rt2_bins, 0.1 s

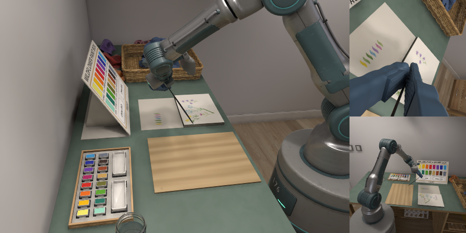R 508 -381 192, -22 -66 -71, -84 -24 48, 1. Base. Camera 654 555 671, -16 -82 -55, -98 17 4

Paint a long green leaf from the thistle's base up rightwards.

0 117 113 122 135 128 122 255 128 128 128
